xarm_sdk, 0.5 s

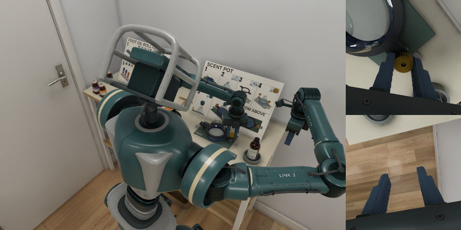R 497 -290 172, 0 0 -100, 99 13 0, 40. L 471 -53 55, -1 -1 -100, 64 -77 0, 25. Base. Camera -297 -415 855, 54 54 -64, 69 -72 -2
right.set_servo_cartesian([496.6, -290.3, 171.9, -179.9, 0.1, 97.3])
right.set_gripper_position(310)
left.set_servo_cartesian([471.4, -53.0, 54.8, 179.8, 1.0, 39.9])
left.set_gripper_position(196)
base.move(0.0, 0.0, 0.0)

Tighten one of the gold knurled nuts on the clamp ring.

right.set_servo_cartesian([496.6, -289.8, 172.2, -179.9, 0.2, 97.4])
left.set_servo_cartesian([472.7, -50.2, 53.7, 179.2, -0.1, -26.4])
left.set_gripper_position(127)
base.move(0.1, 0.0, 0.0)
